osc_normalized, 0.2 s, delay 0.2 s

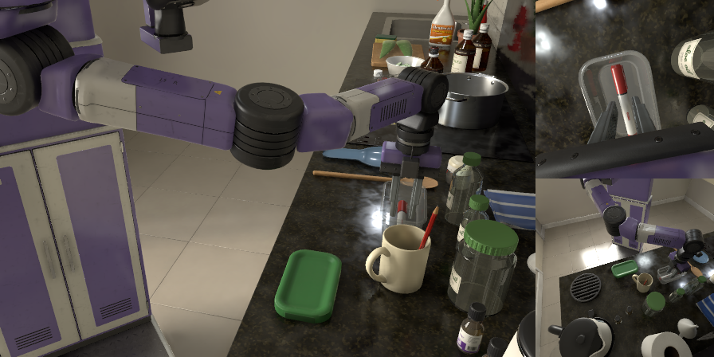R 530 630 945, 0 0 -100, 71 71 0, 26. Camera 1145 -46 1507, -76 43 -49, 50 87 -1

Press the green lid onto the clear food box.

[-0.008, -0.198, 0.157, 0.003, -0.003, 0.000, -0.21]
